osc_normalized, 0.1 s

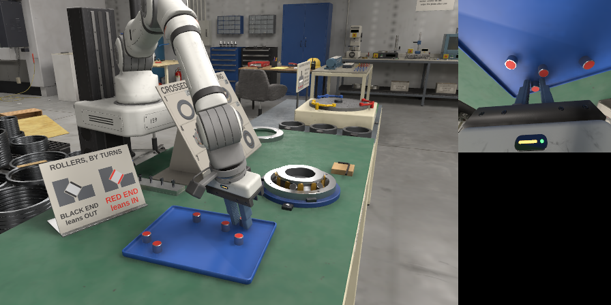R 656 -273 21, 2 29 -96, -100 8 0, 20. Base. Camera 1012 -834 389, -54 78 -31, 83 56 -1

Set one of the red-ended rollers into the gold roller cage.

[0.000, 0.000, 0.000, 0.000, 0.000, 0.000, 0.76, 0.000, 0.000, 0.000]
